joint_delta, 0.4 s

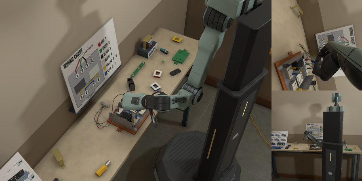R joints -101 17 112 -65 -111 12, 194 450 158, 50 -35 -79, 73 67 16, 0, tips 22 45 129, 25 66 131, 8 55 76, -14 52 67. Torso joints 660. Base. Camera -658 1197 1472, 50 -47 -73, -68 -74 0

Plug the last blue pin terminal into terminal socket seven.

R464431501387508393500t500505497i501495497m500499501r500500500 B500500500
